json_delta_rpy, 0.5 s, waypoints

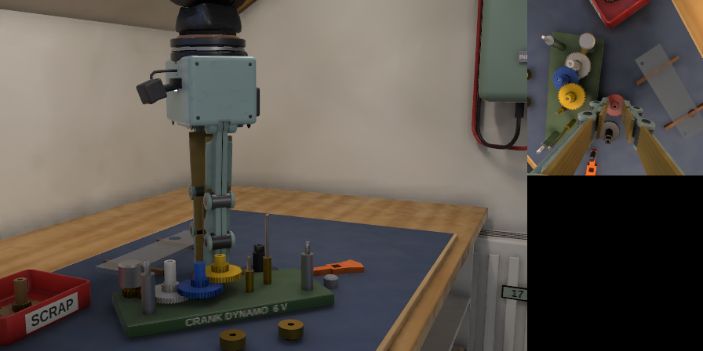R 947 -182 47, 0 0 -100, 75 -66 0, 30. Camera 570 426 259, 44 -88 -16, -89 -45 0

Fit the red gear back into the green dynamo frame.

{"arm": {"position": {"x": -0.3, "y": 0.4, "z": -5.9}, "grip": 0.05}}
